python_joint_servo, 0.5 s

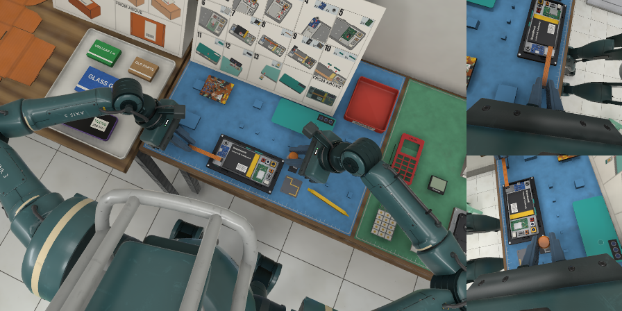R joints 72 49 -77 112 96 -63 -32, 426 -80 57, 2 58 -82, 100 -1 2, 20. L joints 71 71 -80 125 -76 61 -44, 357 171 46, -1 -56 -83, -100 1 0, 10. Torso joints 317. Base. Camera 128 -62 949, 26 12 -96, 40 -92 -1
right.servo_j([1.265, 0.860, -1.337, 1.953, 1.683, -1.101, -0.565])
right.gripper.move(0.020)
left.servo_j([1.243, 1.242, -1.390, 2.177, -1.327, 1.065, -0.762])
left.gripper.move(0.010)
torso.move(0.317)
base.move(0.000, 0.000, 0.000)

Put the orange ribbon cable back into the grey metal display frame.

right.servo_j([1.227, 0.868, -1.348, 1.912, 1.693, -1.093, -0.626])
right.gripper.move(0.000)
left.servo_j([1.318, 0.935, -1.455, 2.106, -1.480, 1.044, -0.489])
left.gripper.move(0.009)
